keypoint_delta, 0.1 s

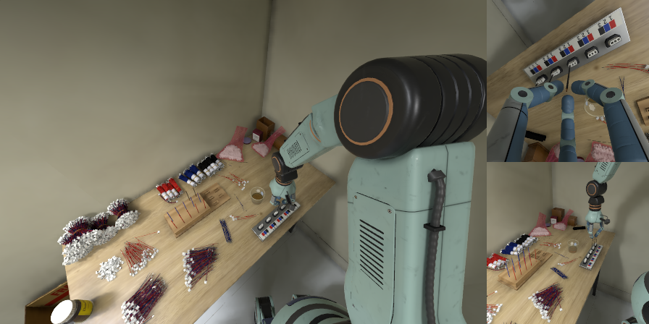R 152 651 356, 7 100 1, -93 7 36, 13, tips 0 -15 147, 12 7 147, -12 7 147. Base. Camera 796, 0 76 65, 100 0 0

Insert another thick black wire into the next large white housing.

R476471503500500494495500506t500500499i500500500m500500500 B500500500
